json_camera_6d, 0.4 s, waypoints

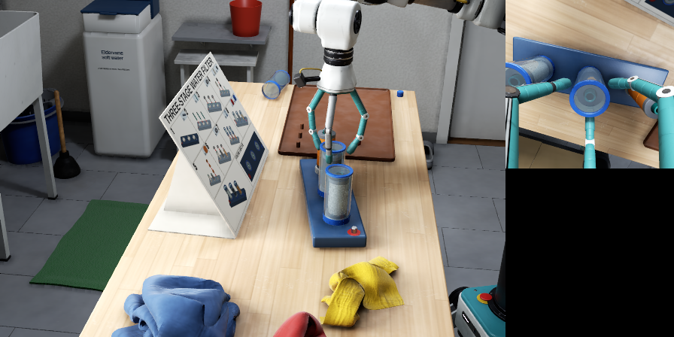R 175 -39 1578, 0 89 46, 29 -44 85, 63, tips 0 -38 200, 33 19 199, -33 19 199. Base. Camera 1642, 0 -89 -46
{"arm": {"position": [0.175, -0.039, 1.578], "rotation": [-0.957, -0.134, 0.257, 0.290, -0.436, 0.852], "gripper": 0.063, "thumb": [0.000, -0.038, 0.200], "index": [0.033, 0.019, 0.199], "middle": [-0.033, 0.019, 0.199]}, "base": [0.000, 0.000, 0.000]}

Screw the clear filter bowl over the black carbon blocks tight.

{"arm": {"position": [0.175, -0.039, 1.577], "rotation": [-0.677, 0.336, -0.654, -0.736, -0.310, 0.602], "gripper": 0.063, "thumb": [0.000, -0.038, 0.200], "index": [0.033, 0.019, 0.199], "middle": [-0.033, 0.019, 0.199]}, "base": [0.000, 0.000, 0.000]}
